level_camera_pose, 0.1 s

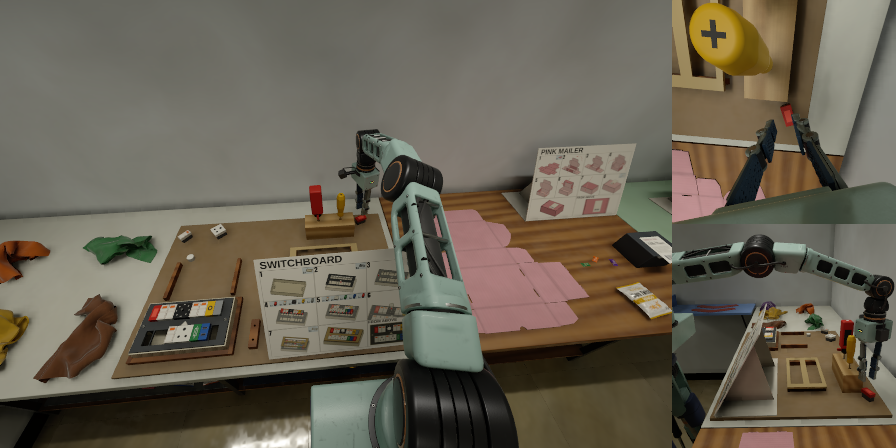R 102 673 730, 0 100 -1, -43 1 90, 29. Base. Camera 780, 0 73 69, 100 0 0
R525668432500600499457501590029 B500500500

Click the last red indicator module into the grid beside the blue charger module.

R525669433500600500456500590029
